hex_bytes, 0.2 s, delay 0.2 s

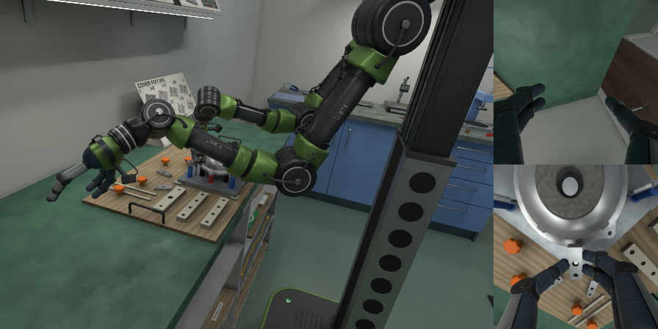R -124 464 1013, -1 100 -1, 48 -1 -88, 16, tips 0 -17 145, 12 17 147, -12 15 146. L -328 380 590, -58 81 -10, -33 -34 -88, 89, tips 0 53 145, 12 -53 146, -12 -53 146. Base. Camera 560, 5 41 91, 99 -12 0

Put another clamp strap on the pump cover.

80B80082F800800800FED8008008008008008008008008008008008008008008004C2800800800800800800800800800800800800
